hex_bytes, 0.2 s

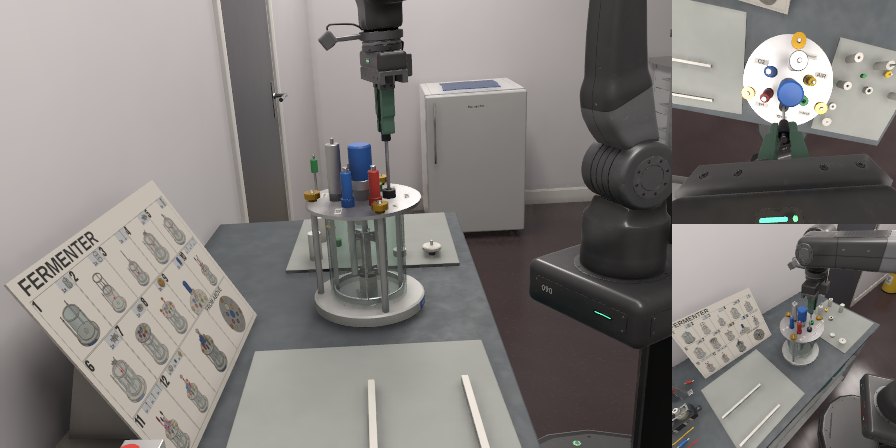R 69 187 1029, 0 100 0, -23 0 97, 14. Base. Camera 512, -3 32 95, 100 8 0

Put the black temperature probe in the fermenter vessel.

7FF8069E0800800800FF0800800800
